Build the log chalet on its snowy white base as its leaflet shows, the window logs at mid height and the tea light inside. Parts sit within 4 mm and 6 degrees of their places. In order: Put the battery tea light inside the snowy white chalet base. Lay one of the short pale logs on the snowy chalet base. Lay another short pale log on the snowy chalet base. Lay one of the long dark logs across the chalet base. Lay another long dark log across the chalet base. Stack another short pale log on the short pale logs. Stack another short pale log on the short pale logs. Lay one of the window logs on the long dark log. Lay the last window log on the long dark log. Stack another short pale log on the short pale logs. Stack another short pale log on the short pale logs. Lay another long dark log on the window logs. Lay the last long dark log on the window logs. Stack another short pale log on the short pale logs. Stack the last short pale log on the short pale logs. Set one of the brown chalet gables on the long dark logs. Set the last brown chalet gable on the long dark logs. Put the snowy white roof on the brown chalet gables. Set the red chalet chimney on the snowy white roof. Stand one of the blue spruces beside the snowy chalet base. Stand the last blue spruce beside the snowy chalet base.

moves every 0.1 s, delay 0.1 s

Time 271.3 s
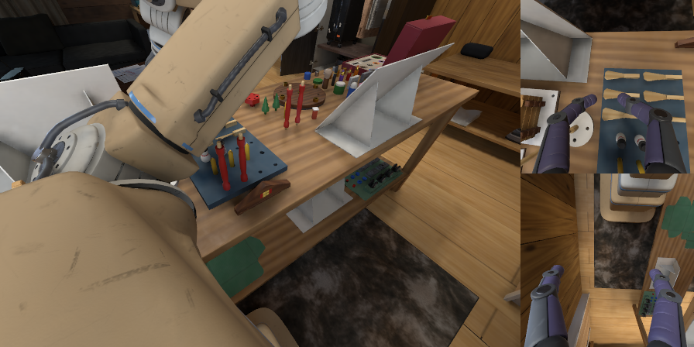C546 R591555242500600500442500582126t500426646i500574647e586486186 L434560387461585536576507565030t500524646i500477646e502500328 E555545

B554503498
B552503498
B551503498
B552503498
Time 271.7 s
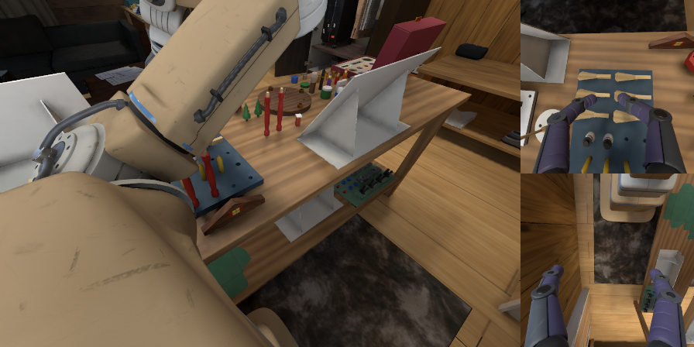C546 R591555242500600500442500582126t500426646i500574647e586485186 L434560387461585536576507565030t500524646i500477646e502500328 E555545

B551503498
B549503498
B547503498
B546503499
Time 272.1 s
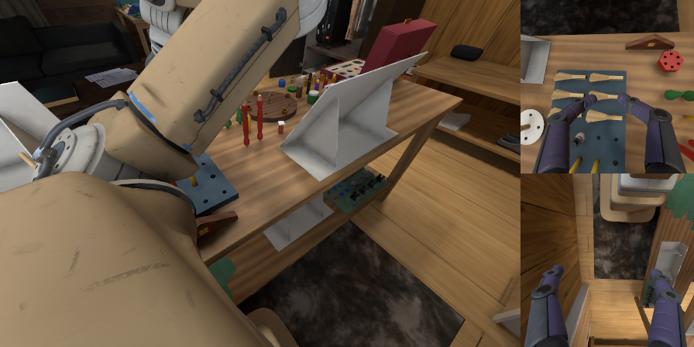C546 R591555242500600500442500582126t500426646i500574647e586485186 L434560387461585536576507565030t500524646i500477646e502500328 E555545

B546502499
B542502498
B541502498
B539502499
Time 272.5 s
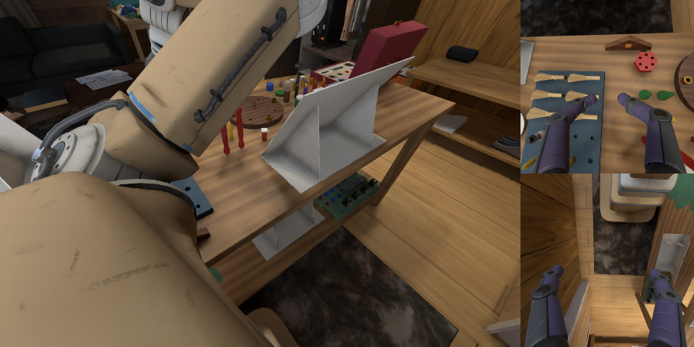C546 R591555242500600500442500582126t500426646i500574647e586485186 L434560387461585536576507565030t500524646i500477646e503500328 E555545

B537502499
B534502498
B532502498
B531502499
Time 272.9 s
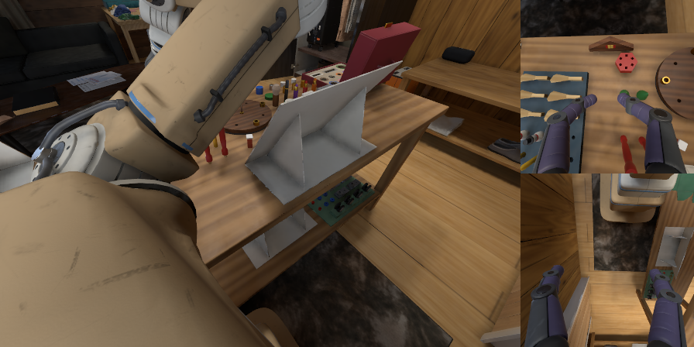C546 R591555242500600500442500582126t500426646i500574647e587485187 L434560387461585536576507565030t500524646i500477646e503500328 E555545

B528502499
B524502499
B522501499
B520501500
